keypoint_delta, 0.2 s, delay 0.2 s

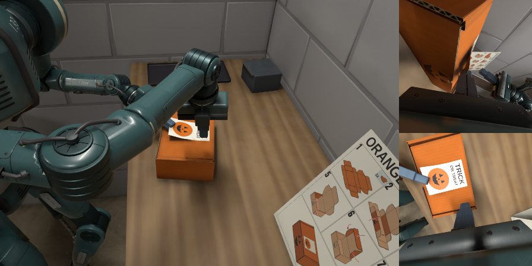R 30 512 597, 7 98 21, 100 -7 -4, 0. L -61 568 689, 78 22 -58, 28 -96 1, 0. Base. Camera 660, 3 65 76, 100 -4 0

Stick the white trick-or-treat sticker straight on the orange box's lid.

R501503511 L500500501497504499499496499 B500500500
